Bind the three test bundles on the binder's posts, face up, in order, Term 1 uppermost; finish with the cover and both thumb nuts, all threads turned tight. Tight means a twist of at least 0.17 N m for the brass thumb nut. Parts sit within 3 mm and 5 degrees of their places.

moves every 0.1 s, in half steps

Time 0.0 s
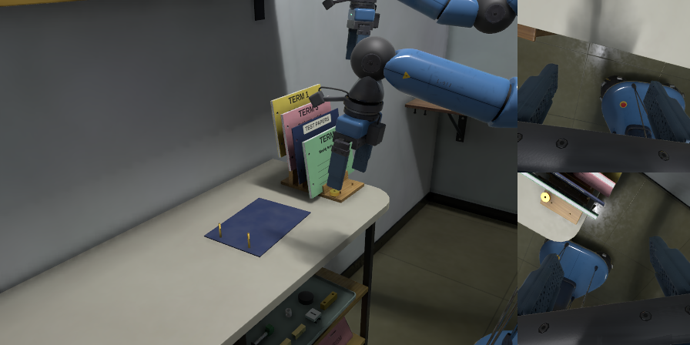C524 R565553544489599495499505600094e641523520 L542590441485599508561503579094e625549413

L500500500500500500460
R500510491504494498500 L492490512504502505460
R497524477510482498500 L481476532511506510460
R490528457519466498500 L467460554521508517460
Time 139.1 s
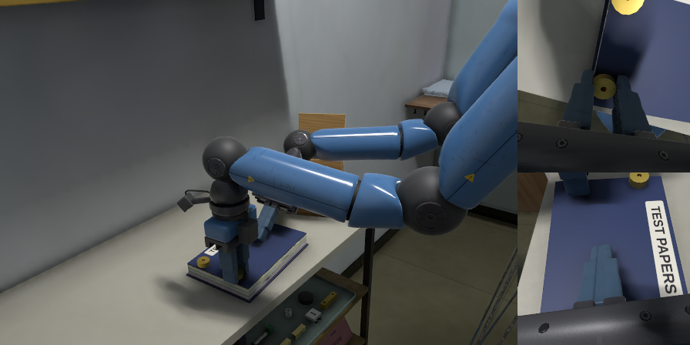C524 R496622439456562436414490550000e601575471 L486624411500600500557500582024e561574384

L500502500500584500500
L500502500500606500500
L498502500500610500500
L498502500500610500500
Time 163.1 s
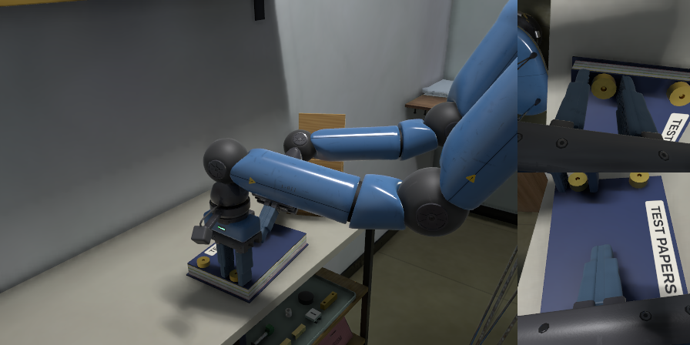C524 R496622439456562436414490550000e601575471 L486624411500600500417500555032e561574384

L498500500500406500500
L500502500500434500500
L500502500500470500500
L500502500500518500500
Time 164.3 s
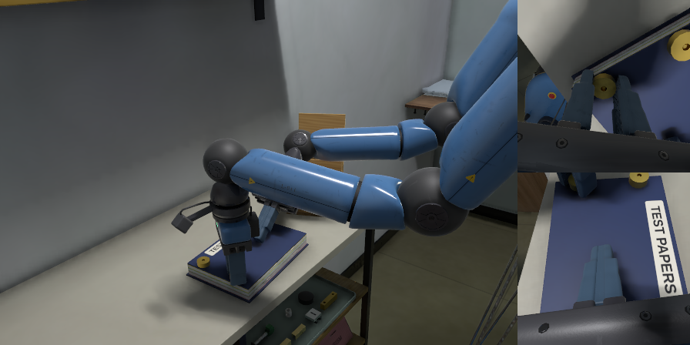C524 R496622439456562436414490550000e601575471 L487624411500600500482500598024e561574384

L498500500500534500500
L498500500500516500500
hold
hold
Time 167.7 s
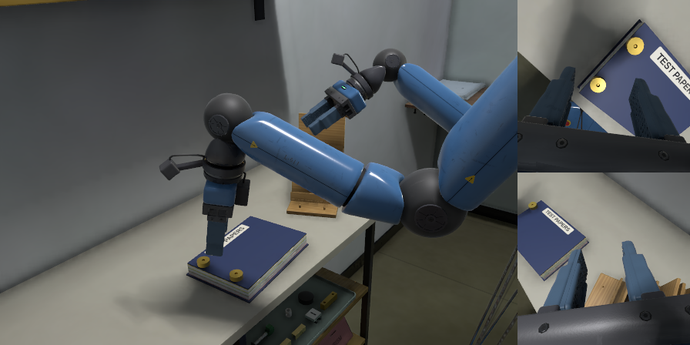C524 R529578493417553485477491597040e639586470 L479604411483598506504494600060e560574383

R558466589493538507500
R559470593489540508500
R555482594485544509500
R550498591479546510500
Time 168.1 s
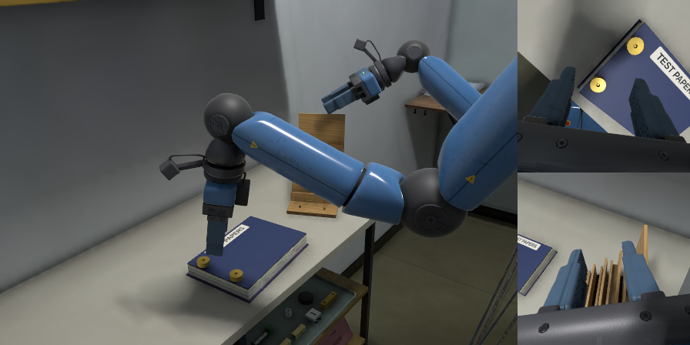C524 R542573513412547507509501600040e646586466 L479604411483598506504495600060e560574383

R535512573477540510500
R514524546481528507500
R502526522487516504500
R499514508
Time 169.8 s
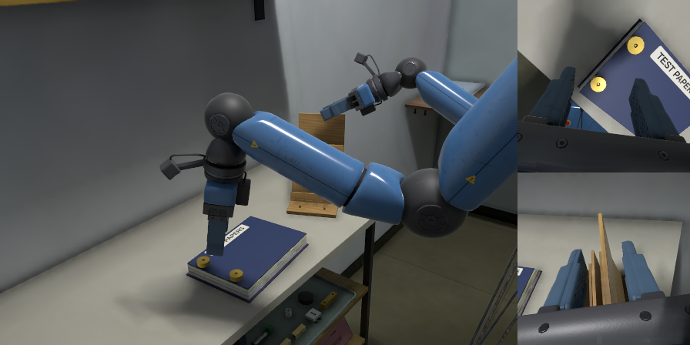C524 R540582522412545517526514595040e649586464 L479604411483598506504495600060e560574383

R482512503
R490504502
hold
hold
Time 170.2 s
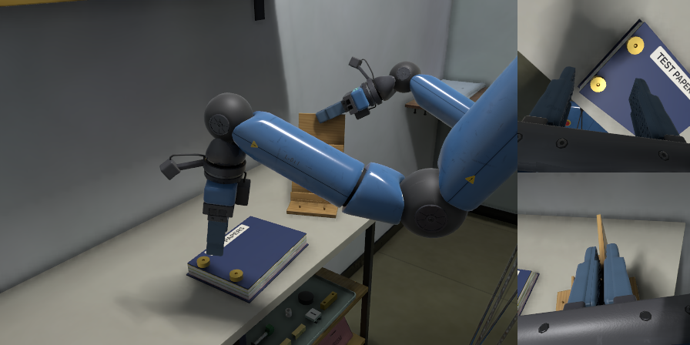C524 R538584522412545517526514595009e647586465 L479604411483598506504495600060e560574383

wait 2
R500500500
R497500505500492500500
R490500510500482500500
R484500515500472500500
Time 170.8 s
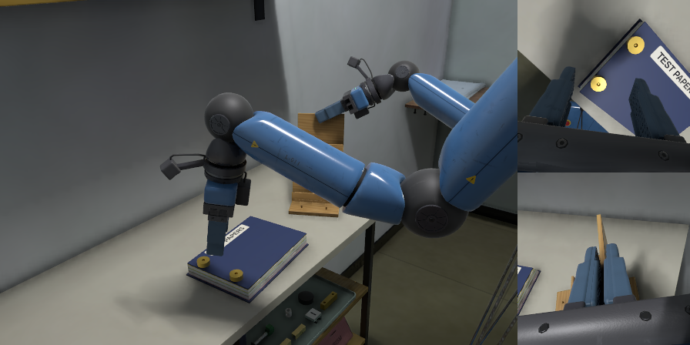C524 R537584523411545512520514597009e645586467 L479604411483598506504494600060e560574383

R481500520500468500500
R479500520498464500500
R481500518500464500500
R480500516500464500500
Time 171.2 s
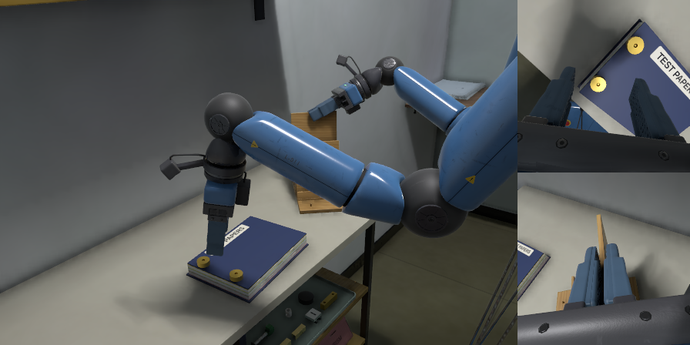C524 R533584527412545488493514599009e635585478 L479604411483598506504495600060e560574383

R480500516500464500500
R482500513500464500500
R482500511500464500500
R483498507500462500500
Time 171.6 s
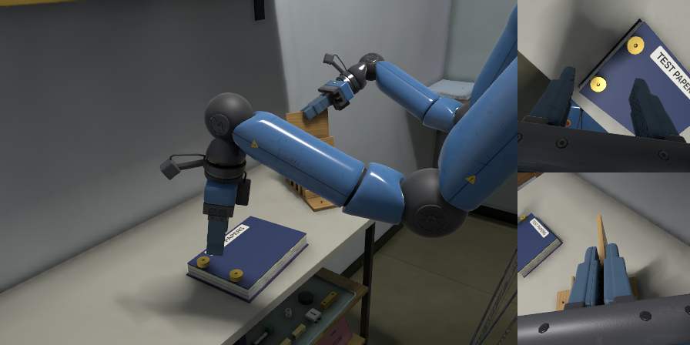C524 R529584530418545463466514593009e625581492 L479604411483598506504495600060e560574383

R483498507500462500500
R485498505500464500500
R486500502500464500500
R488500502500464500500
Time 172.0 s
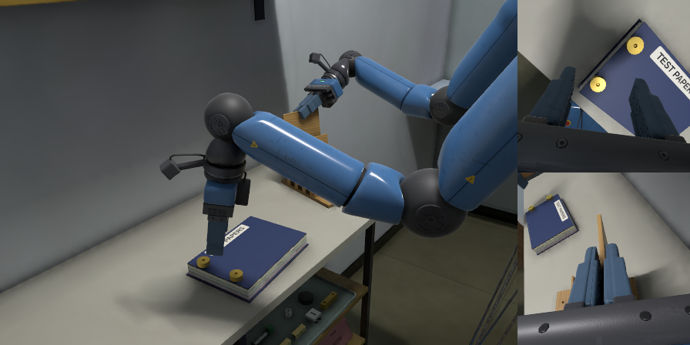C524 R525584531432545442441514580009e614573505 L479604411483598506504495600060e560574383

R490500502500468498500
R490500502500476498500
R494500501500482500540
R498500500500490500540
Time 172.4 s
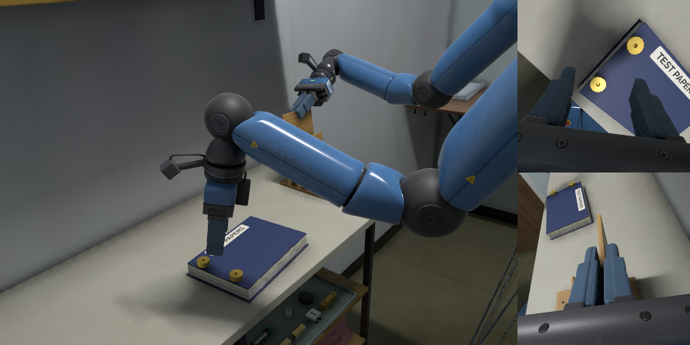C524 R523584532445545429426514566009e607565512 L479604411483598506504495600060e560574383

R500500500500496500540
R500498500500500500540
R500498500500500500527
hold
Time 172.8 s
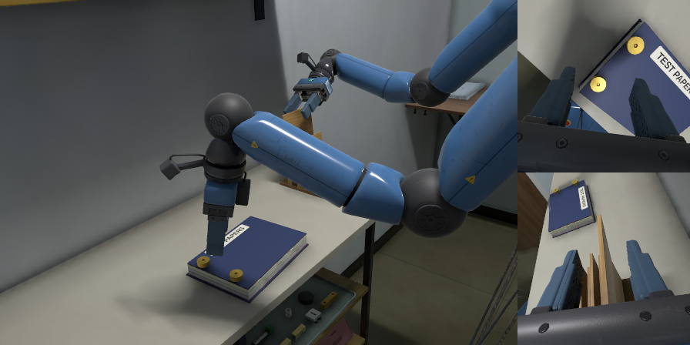C524 R523584532447545428425514565049e606565513 L479604411483598506504495600060e560574383

hold
hold
hold
hold
R502496500
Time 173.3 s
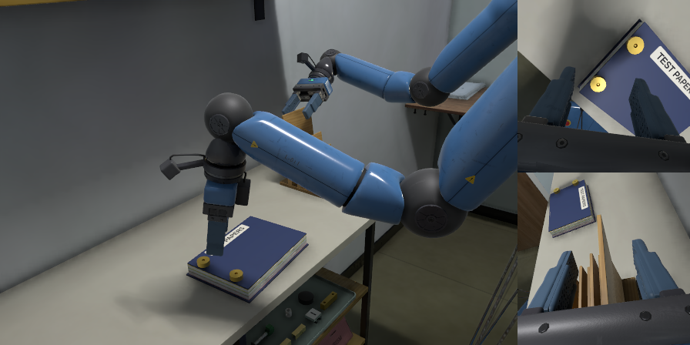C524 R523584532447545428425514565060e606565513 L479604411483598506504495600060e560574383

R503482506
R506466513500502500500
R517452517500506500500
R527442518500510500500
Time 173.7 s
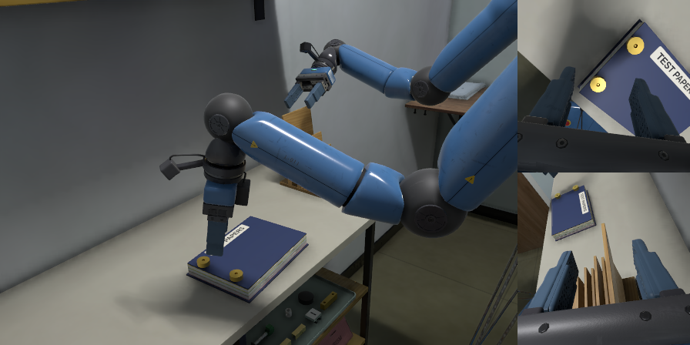C524 R526576535444545430427514567060e607564514 L479604411483598506504495600060e560574383

R537442514500516500500
R542450509500520500500
R535464504498516500500
R525476504498512500500
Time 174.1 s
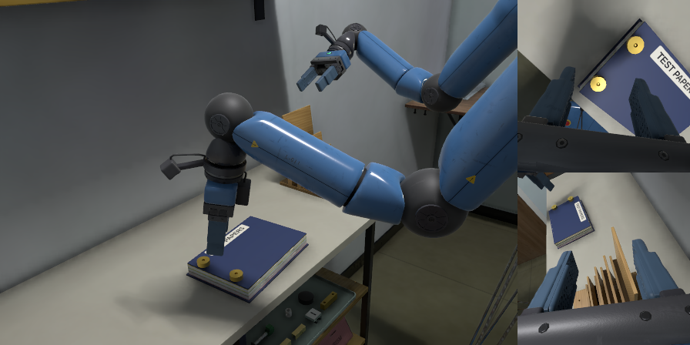C524 R534566537436545438436514576060e613568512 L480604411483598506504495600060e560574383

R511488502
hold
R500500500
hold
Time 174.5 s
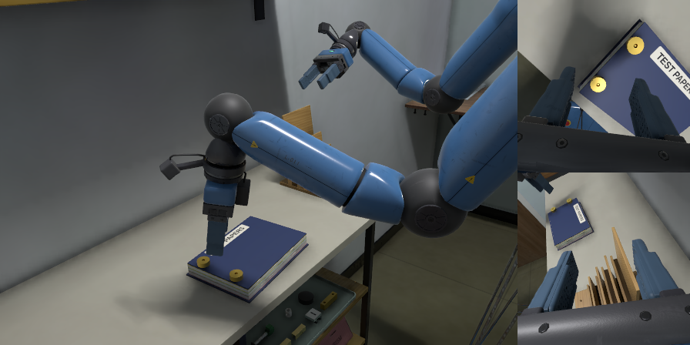C524 R534565537435545439438514577060e614569512 L479604411483598506504495600060e560574383

hold
hold
hold
hold
hold
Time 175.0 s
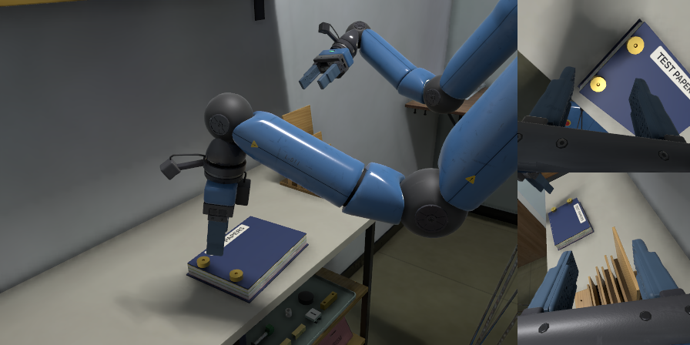C524 R534565537435545439438514577060e614569512 L479604411483598506504495600060e560574383

hold
hold
hold
hold
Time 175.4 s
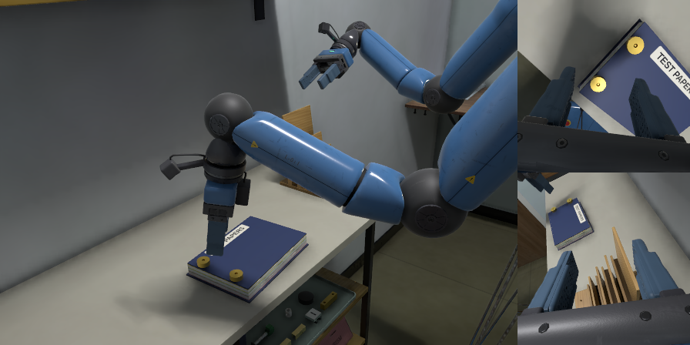C524 R534565537435545439438514577060e614569512 L479604411483598506504495600060e560574383

done
